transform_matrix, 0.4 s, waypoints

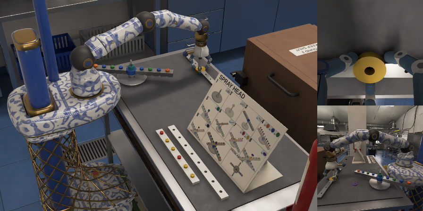R 698 43 25, 1 -1 -100, 52 85 0, 53, tips 0 -31 147, 29 17 147, -34 20 147. Base. Camera -291 -1545 1206, 34 72 -61, 91 -42 0
matrix: -0.851 0.525 0.009 0.698 0.525 0.851 -0.009 0.043 -0.012 -0.003 -1.000 0.025; gripper: 0.053; thumb: 0.000 -0.031 0.147; index: 0.029 0.017 0.147; middle: -0.034 0.020 0.147
base: 0.000 0.000 0.000

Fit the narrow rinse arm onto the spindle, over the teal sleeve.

matrix: -0.852 0.524 0.009 0.698 0.524 0.852 -0.008 0.043 -0.012 -0.002 -1.000 0.027; gripper: 0.032; thumb: 0.000 -0.016 0.141; index: 0.011 0.007 0.140; middle: -0.013 0.008 0.140
